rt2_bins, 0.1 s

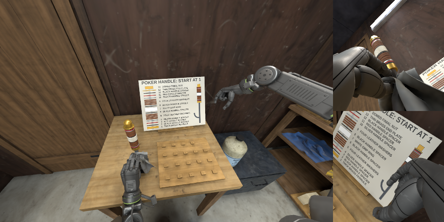R 522 -372 247, -9 33 -94, 97 26 0, 28, tips 13 11 105, 12 68 105, 5 36 62, -8 34 55, -18 33 50. L 400 54 123, 99 -10 -4, -4 0 -100, 0, tips 11 -33 105, 21 -41 105, 6 -43 106, -9 -36 47, -18 -35 43. Base. Camera 134 -19 564, 77 -16 -62, -21 -98 0

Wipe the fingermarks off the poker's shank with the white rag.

0 128 128 128 128 128 128 166 128 128 128 128 128 128 128 128 128 128 128 128 128 128 128 128 127 130 128 128 128 255 128 128 128 128 128 128 128 128 128 128 128 128 128 128 128 128 128 128
